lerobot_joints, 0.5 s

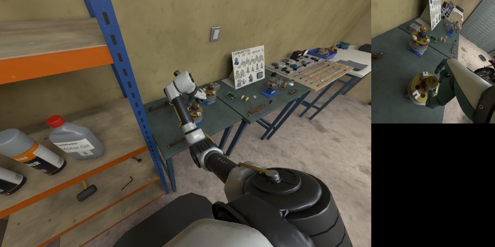R joints 41 10 84 -29 -108 75, 545 -406 150, 17 1 -99, 0 -100 -1, 33, tips 14 14 109, 17 79 109, 7 44 67, -10 41 58, -22 39 53. Torso joints 360. Base. Head -31 46. Camera 75 -46 611, 57 -36 -73, -52 -85 1
{"j1.pos": 41.2, "j2.pos": 10.4, "j3.pos": 83.6, "j4.pos": -29.0, "j5.pos": -108.0, "j6.pos": 74.8, "grip.pos": 34, "thumb_x.pos": 13.5, "thumb_y.pos": 13.8, "thumb_z.pos": 108.7, "index_x.pos": 17.0, "index_y.pos": 79.3, "index_z.pos": 109.0, "middle_x.pos": 6.7, "middle_y.pos": 44.2, "middle_z.pos": 66.9, "ring_x.pos": -10.0, "ring_y.pos": 40.6, "ring_z.pos": 58.1, "little_x.pos": -21.5, "little_y.pos": 39.5, "little_z.pos": 52.9, "t1.pos": 359.9, "forward.pos": 0.0, "left.pos": 0.0, "turn_left.pos": 0.0, "pan.pos": -31.4, "tilt.pos": 45.7}

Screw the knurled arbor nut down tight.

{"j1.pos": 42.3, "j2.pos": 10.6, "j3.pos": 83.9, "j4.pos": -29.2, "j5.pos": -109.1, "j6.pos": 73.9, "grip.pos": 33, "thumb_x.pos": 15.2, "thumb_y.pos": 13.9, "thumb_z.pos": 108.5, "index_x.pos": 15.9, "index_y.pos": 79.5, "index_z.pos": 109.2, "middle_x.pos": 6.7, "middle_y.pos": 43.7, "middle_z.pos": 73.5, "ring_x.pos": -10.0, "ring_y.pos": 40.3, "ring_z.pos": 63.2, "little_x.pos": -21.3, "little_y.pos": 39.1, "little_z.pos": 57.3, "t1.pos": 359.9, "forward.pos": 0.0, "left.pos": 0.1, "turn_left.pos": 0.0, "pan.pos": -31.4, "tilt.pos": 45.7}
